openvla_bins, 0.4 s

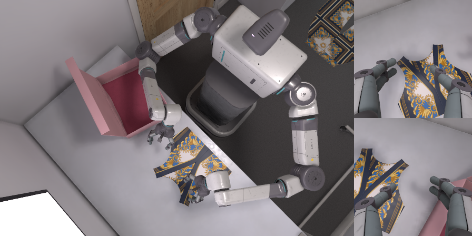R -88 131 1258, -29 65 70, -92 -39 -1, 70, tips 0 -44 146, 12 43 146, -12 43 146. L 60 340 1192, -47 38 79, -34 -91 24, 69, tips 0 44 146, 12 -42 147, -12 -42 147. Camera 1434, 1 -19 -98

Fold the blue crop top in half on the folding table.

125 195 161 138 132 137 141 128 128 128 128 128 128 128 128 128 123 165 180 126 125 107 141 128 128 128 128 128 128 128 128 128
